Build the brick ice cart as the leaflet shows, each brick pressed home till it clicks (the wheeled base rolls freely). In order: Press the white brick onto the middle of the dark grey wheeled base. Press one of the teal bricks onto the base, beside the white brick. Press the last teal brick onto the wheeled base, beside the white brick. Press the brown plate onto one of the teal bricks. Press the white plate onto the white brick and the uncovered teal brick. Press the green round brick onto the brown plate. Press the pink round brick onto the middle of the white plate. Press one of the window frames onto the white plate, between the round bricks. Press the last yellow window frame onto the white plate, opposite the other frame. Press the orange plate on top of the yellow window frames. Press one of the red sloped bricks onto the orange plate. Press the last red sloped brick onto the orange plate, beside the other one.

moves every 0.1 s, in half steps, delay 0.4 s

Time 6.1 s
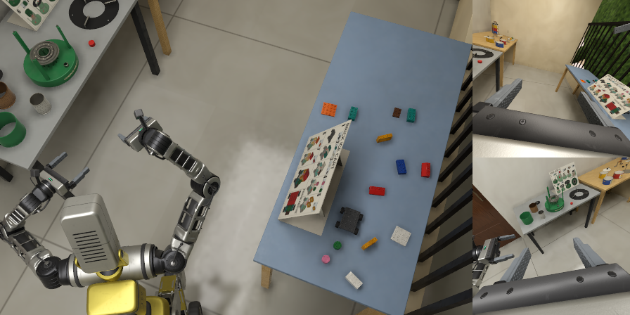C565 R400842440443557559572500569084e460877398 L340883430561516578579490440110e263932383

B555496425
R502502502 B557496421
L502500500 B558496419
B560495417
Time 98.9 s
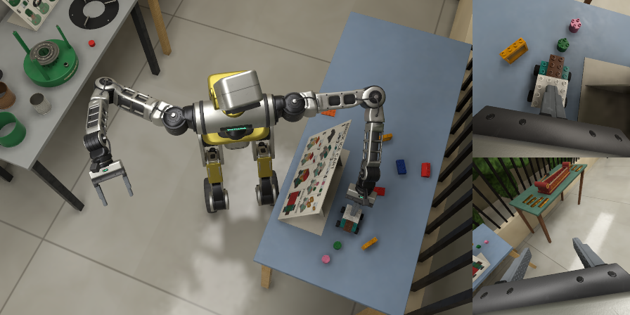C565 R383874382530558424407500464082e360868491 L600958393480586454408500540000e612877482

hold
L501480503500500500520
L503458505e494502525
L503436509498498499500e490502539
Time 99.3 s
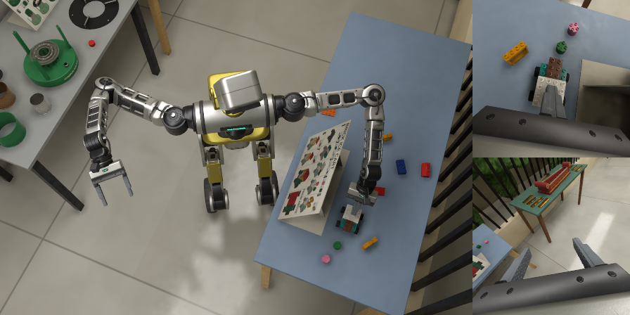C565 R383874382530558424407500464082e360868491 L600956393480587454408500540000e612877483

L501424511496496501500e490504545
L500408513491494503500
L498400514487492507500
L495394515483490507500
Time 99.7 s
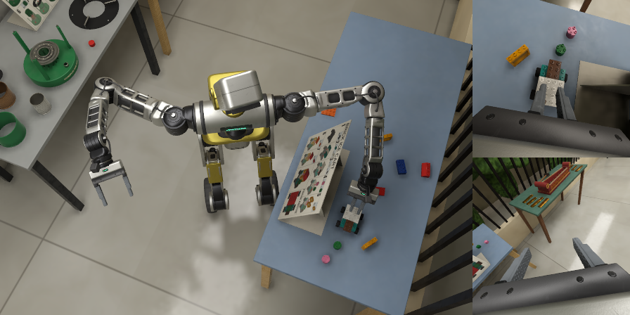C565 R383874382530558424407500464082e360868491 L601950394480587454408500540020e611877485

L495392515481490507500e479510554
L495392515481488507500e479514546
L495392515481488507500e481516534
L496392513481490507500e485516529
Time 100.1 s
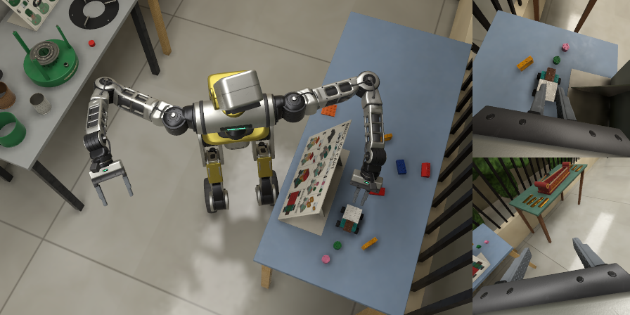C565 R383874382530558424407500464082e360868491 L600927397480581445406501534020e608877499

L496392513481490507500e488514524
L497394516482488505500e491514516
L496398513482488505500
L496414511484492503500
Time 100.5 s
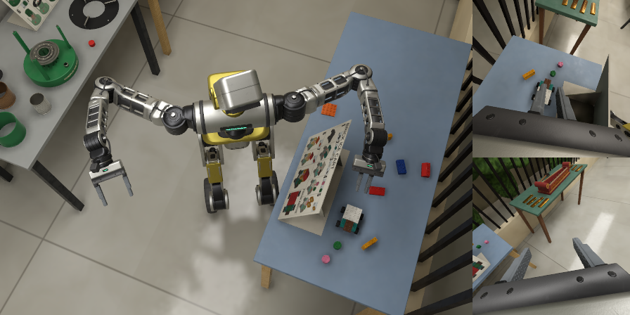C565 R383874382530558424407500464082e360867491 L599904400482572432403501526020e603881507

L499434510489494503500
L500452506491494501500
L499466504493496502500
L499480502
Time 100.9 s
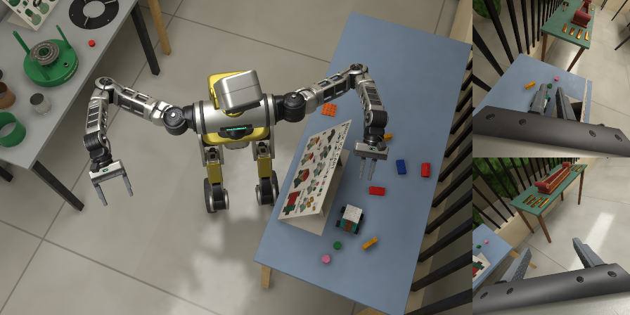C565 R383874382530558424407500464082e360868491 L599884403486563423402500519020e602882509

L500492500498500499500
hold
hold
hold
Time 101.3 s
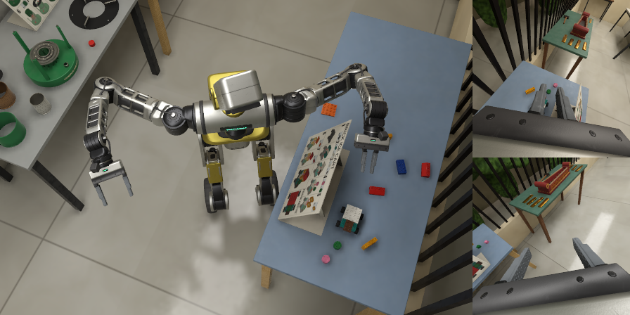C565 R383874382530558424407500464082e360868491 L598874405487558419401500515020e602882509

B500500505
B500500514
B500500524
L502500501 B500500534
R501500498 B500500544
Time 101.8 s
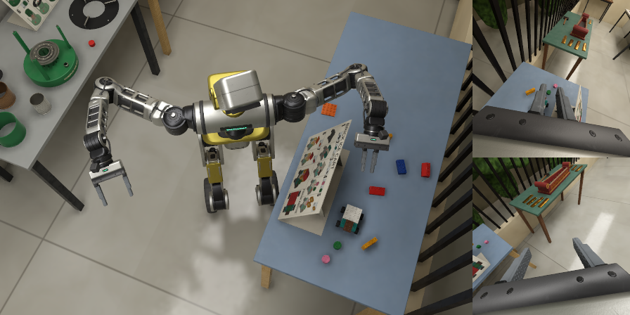C565 R383874381530558424407500463082e360868490 L599874405488558419401500515020e602882510

L501500503 B500500552
R503500499 B500500560
B500500566
B500500572
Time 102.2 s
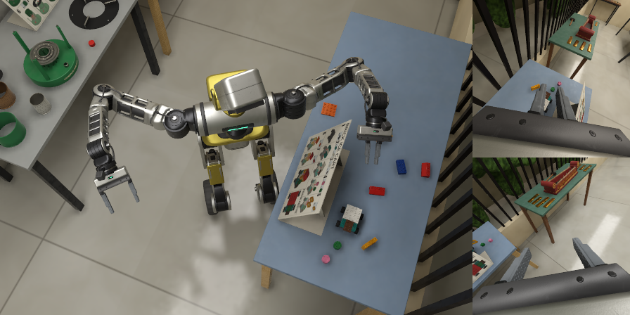C565 R393874372537558427411500455082e359868479 L605874417496558418400500506020e599882521

B500500576
R500500500 B500500580
B500500582
L502500501 B500500583
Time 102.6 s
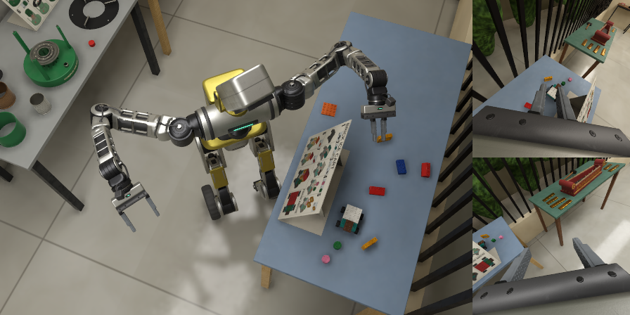C565 R415874357550558436421500439082e362868455 L615874442511558419401500486020e588882543

R500500500 B500500582
B500500579
B500500576
B500500572
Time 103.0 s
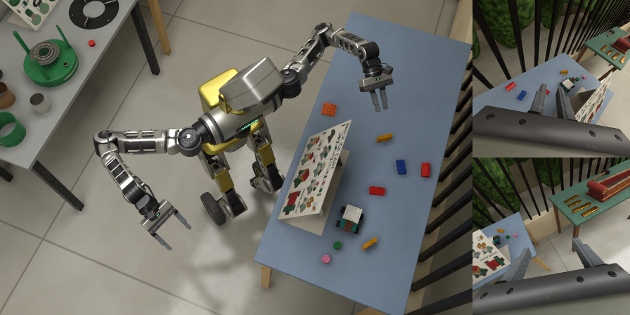C565 R442874346563558448436500423082e368868434 L620874470528558423406500466020e575882561

L499502498 B500500566
B500500559
B500500551
B500500543
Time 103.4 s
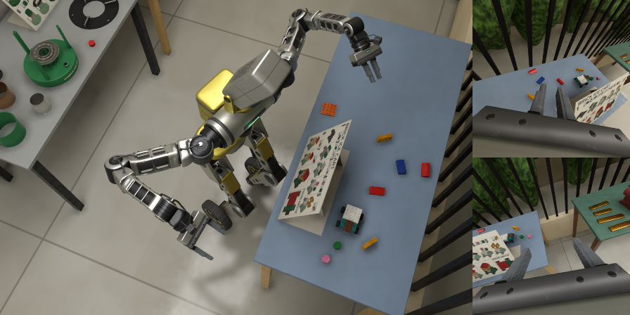C565 R477874340574558465457500409082e385868403 L617874506547557433418500443020e547882584

R497500499 B500500534
L501500497 B500500524
B500500514
R498500501 L501500497 B503500507
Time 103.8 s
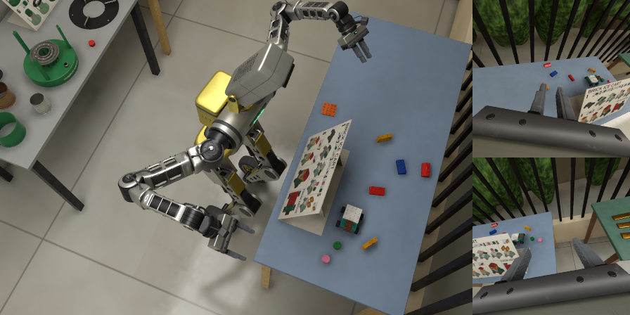C565 R499874341579558477472500404082e398868389 L611875527557557441428500431020e530882593

B514500511
B529501522
B540501532
R508502498 B540501532
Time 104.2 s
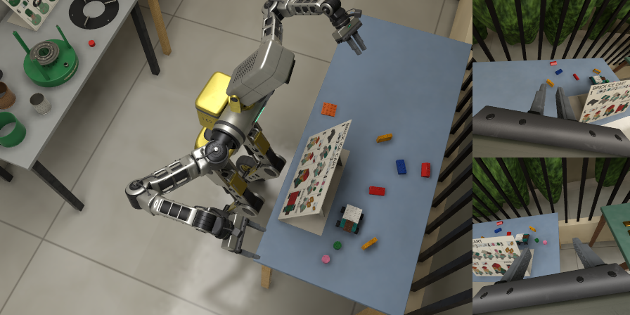C565 R506874342580558481477500403082e403868385 L609875533560557444431500427020e525882595

B529500524
B513500511
R492498502
hold
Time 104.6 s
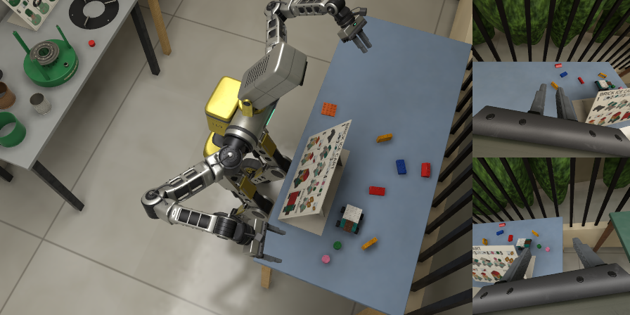C565 R530874338581558488485500401082e423868373 L618875536564558449437500422020e528882592

hold
hold
hold
hold
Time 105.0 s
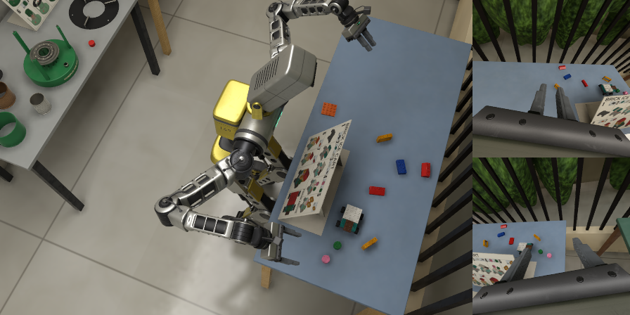C565 R534874337581558489487500401082e428868370 L619874537565557450439500421020e529882591

E490504
E465515
E432530
E403543
E389549
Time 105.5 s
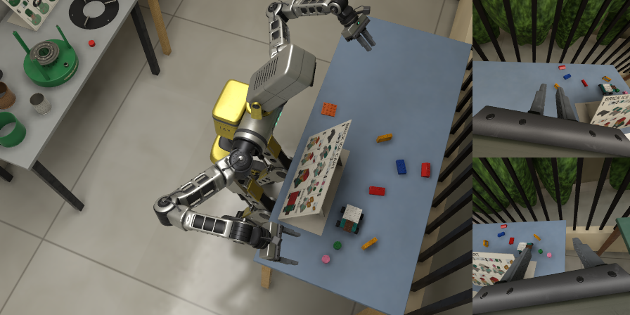C565 R535874337581558489487500401082e428868370 L619875537565558450439500421020e529882591

E395546
E421535
hold
hold
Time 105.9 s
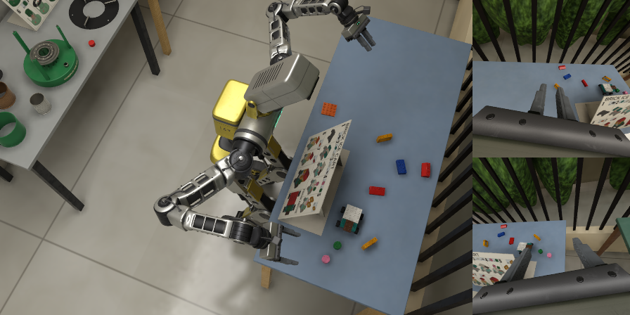C565 R535874337581558489487500401082e428868370 L619875537565558450439500421020e529882591

hold
hold
hold
hold
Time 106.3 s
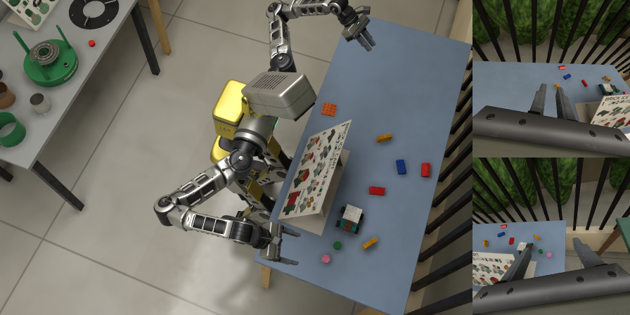C565 R535874337581558489487500401082e428868370 L619875537565558450439500421020e529882591

hold
R509514505500494500470
R520528511500486500500
R530542514500478503500
R535550516500472503500
R540562521500468503500
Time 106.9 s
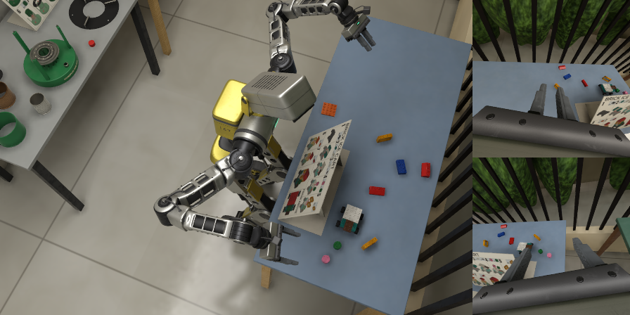C565 R535875338581558490488500401071e428868370 L619875537565558450439500421020e529882591

R543568524500464503500
R546572524500462503500
R546572524499462501500
R545572525497464503500
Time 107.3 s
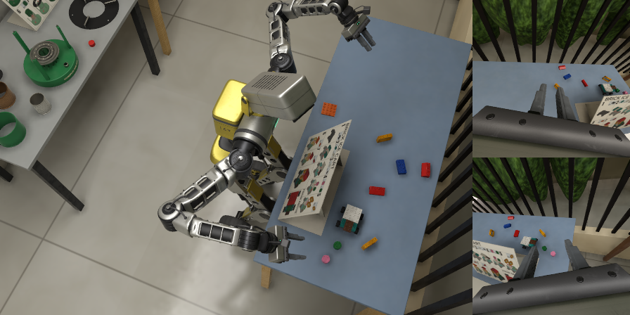C565 R542886341580559506508501400052e433870364 L619875537565558450439500421020e529882591

R543572524497464503500
R543572524497462503500
R543572524497462503500
R545572522499462501500
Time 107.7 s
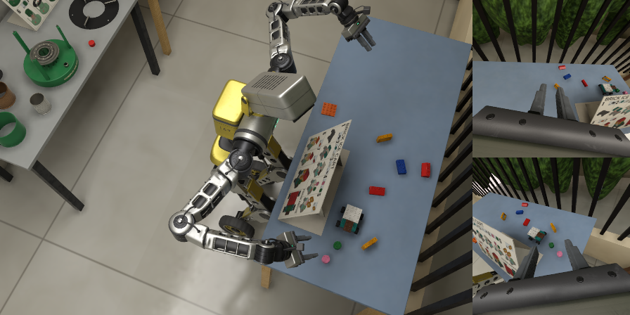C565 R552901347575561528535500406052e443872355 L619875537565558450439500421020e529882591

R543572521499464501500
R542572523497464503500
R542572523497462503500
R542570520497462503500
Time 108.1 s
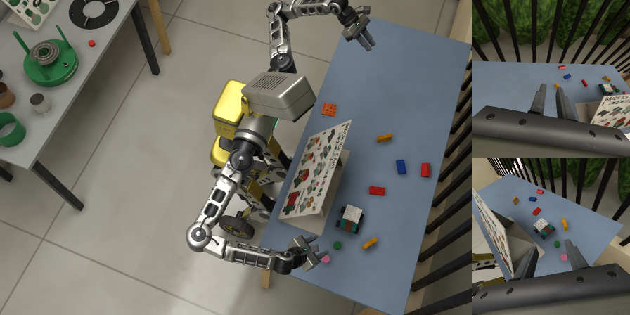C565 R560915351565562544556500417052e454874348 L619875537565558450439500421020e529882591

R542572520497464503500e594526489
R540572521496464502500e599526496
R542570520497462500500
R539576520497464500500
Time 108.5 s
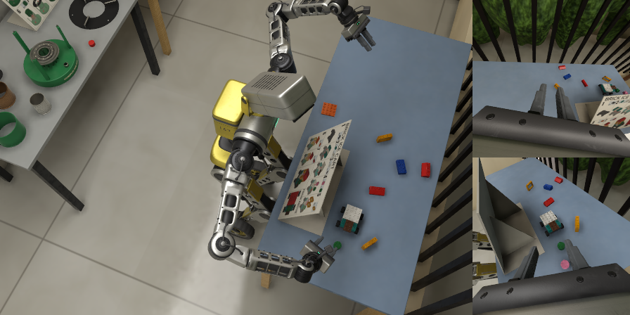C565 R571932356547564561579500439052e477880341 L619875537565558450439500421020e529882591

R536576517496466502500
R527568512496472502500
R520556508497478500500
R509546503497486500500
